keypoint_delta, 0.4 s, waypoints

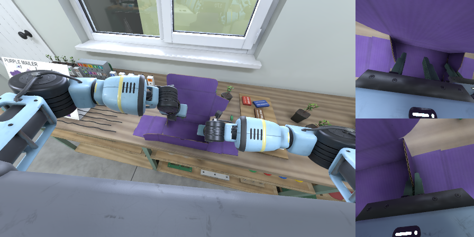R 158 544 337, 12 85 51, 98 0 -22, 2. L -2 460 383, 16 90 41, 97 -6 -24, 43. Base. Head 5 52. Camera 562, 0 78 62, 100 0 0

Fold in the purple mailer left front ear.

R501512500506500498497500500 L432484473440520470524514449 B500500500
